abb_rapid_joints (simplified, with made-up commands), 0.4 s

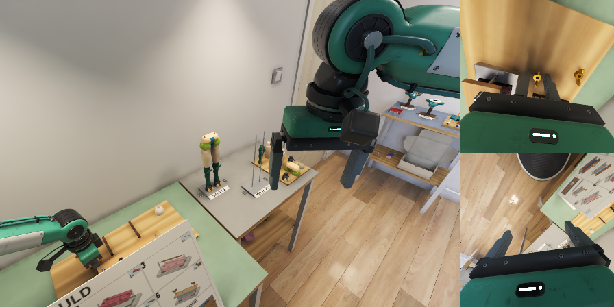R joints 122 42 -86 122 -57 98 -97, 400 -139 1247, 0 0 -100, 0 100 0, 110. L joints 82 63 -118 95 82 -55 -5, 526 436 773, 0 0 -100, 66 75 0, 28. Torso joints 671. Base. Camera 143 -1 1480, 82 -2 -57, -3 -100 0
T_ROB_R: MoveAbsJ [121.5,41.6,-86.4,121.6,-56.8,97.8,-96.9], v10, fine, tool0;
T_ROB_R: g_MoveTo 110.0;
T_ROB_L: MoveAbsJ [81.9,62.9,-117.7,95.4,81.6,-55.5,-5.5], v10, fine, tool0;
T_ROB_L: g_MoveTo 28.5;
Set_torso [671.0];
Set_base [0.0,0.0,0.0];

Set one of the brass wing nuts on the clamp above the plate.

T_ROB_L: MoveAbsJ [82.3,63.4,-117.4,95.9,81.8,-56.2,-5.6], v10, fine, tool0;
T_ROB_L: g_MoveTo 8.5;
